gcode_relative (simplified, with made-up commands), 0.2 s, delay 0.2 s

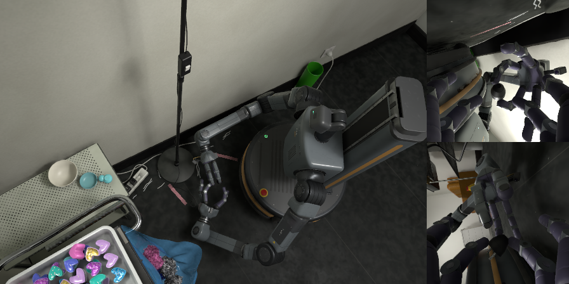R 443 106 156, -41 88 -23, -1 -26 -97, 150, tips 22 -87 176, 22 82 176, -22 26 177, -22 -26 177. L 432 135 136, -23 -97 6, 92 -20 32, 150, tips 22 87 176, 22 -82 176, -22 -37 176, -22 37 176. Camera 600 606 1992, -6 -37 -93, -99 -10 11

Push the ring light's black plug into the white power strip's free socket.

T1 G91 G1 X0.0 Y0.0 Z0.0 A0.0 B0.0 C0.0 S149.9
T2 G91 G1 X-2.2 Y-9.1 Z0.5 A0.0 B0.0 C0.0 S149.6
